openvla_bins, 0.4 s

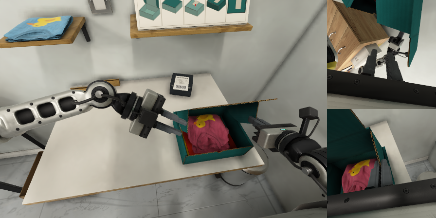R 308 38 478, -10 -37 92, 99 -5 9, 2. L 43 48 378, 88 39 25, 44 -88 -17, 21. Base. Head -8 50. Camera 1346, 0 -64 -77

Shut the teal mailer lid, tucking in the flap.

128 128 128 128 128 128 8 130 115 124 105 152 83 48 128 128 128 128 128
